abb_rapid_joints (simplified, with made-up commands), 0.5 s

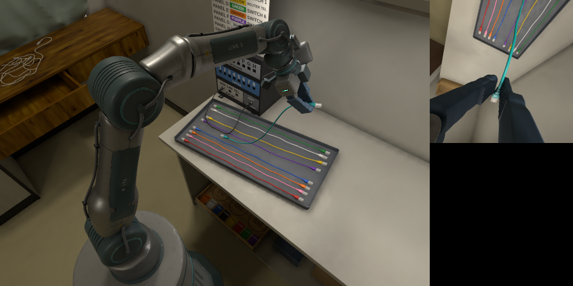R joints 6 19 85 -28 59 74, 645 -163 1104, 28 -43 -86, 92 39 11, 10. Torso joints 73. Base. Camera 61 -424 1681, 40 50 -77, 70 -71 -9
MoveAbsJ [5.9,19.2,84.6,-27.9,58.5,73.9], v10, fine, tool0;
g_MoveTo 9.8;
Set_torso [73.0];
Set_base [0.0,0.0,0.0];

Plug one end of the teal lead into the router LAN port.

MoveAbsJ [0.0,7.4,86.7,-28.0,62.9,71.8], v300, fine, tool0;
g_MoveTo 0.0;
